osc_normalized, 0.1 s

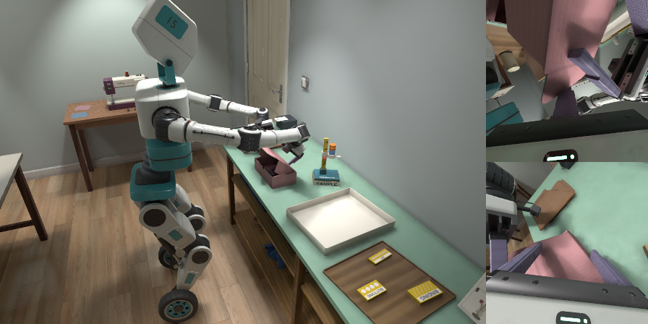R 567 -38 110, -12 69 -71, 68 -46 -57, 124. L 442 -77 189, -35 -91 -21, 86 -40 32, 0. Base. Camera 87 -1450 896, 18 85 -49, 98 -21 -2

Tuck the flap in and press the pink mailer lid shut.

[0.000, 0.000, 0.000, 0.000, 0.000, 0.000, -0.93, 0.000, 0.000, 0.000, 0.000, 0.000, 0.000, 1.00, 0.000, 0.000, 0.000]
